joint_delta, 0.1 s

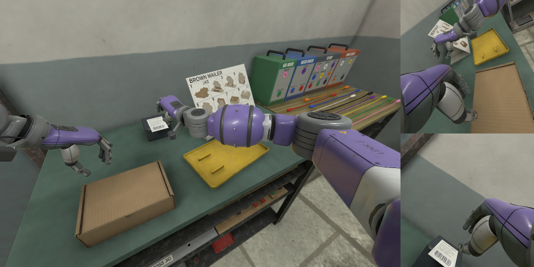R joints 97 45 -84 90 -12 -32 92, 718 -143 172, 70 17 -69, 67 16 72, 26, tips 15 26 124, 21 68 125, 4 67 125, -13 68 122. L joints 123 46 -97 99 102 -51 -12, 534 83 170, 0 0 -100, -47 88 0, 34, tips 15 -23 125, 21 -72 125, 4 -71 125, -12 -72 122. Torso joints 432. Base. Head -26 37. Camera 164 -38 480, 72 -35 -60, -44 -90 0

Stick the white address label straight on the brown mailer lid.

R412471552449349524583499t500500500i500500499m500500500 L501500501500500499500501t500500500i500500500m500500500r500499500
